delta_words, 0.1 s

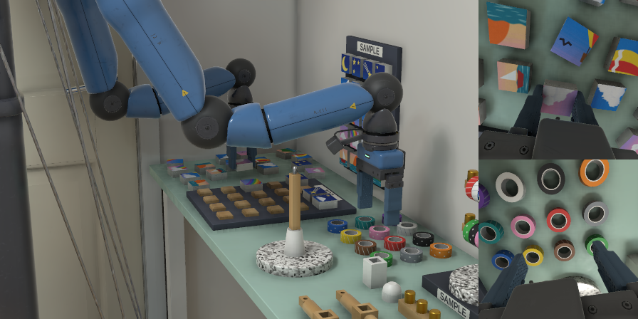R 254 491 1424, 0 100 0, 32 0 -95, 94. L -1 532 1922, 0 100 0, 93 0 37, 41. Base. Camera 568, 0 26 96, 100 1 0

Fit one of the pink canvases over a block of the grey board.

R right 0 L left 1 up 34 near 14 tipaway 0 close 10 B500500500
